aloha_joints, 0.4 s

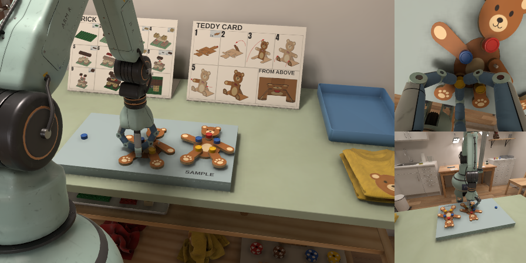R joints 11 36 117 5 19 90, 403 -79 41, 0 0 -100, -27 -96 0, 15, tips 0 -16 131, 13 7 131, -14 7 131. Torso joints 275. Base. Camera -500 -330 657, 86 8 -51, 10 -99 1
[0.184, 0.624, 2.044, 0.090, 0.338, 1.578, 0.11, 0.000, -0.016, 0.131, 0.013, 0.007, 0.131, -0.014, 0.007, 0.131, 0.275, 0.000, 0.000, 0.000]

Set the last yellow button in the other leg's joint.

[0.184, 0.624, 2.044, 0.090, 0.337, 1.578, 0.10, 0.000, -0.017, 0.132, 0.013, 0.008, 0.131, -0.015, 0.007, 0.131, 0.275, 0.000, 0.000, 0.000]
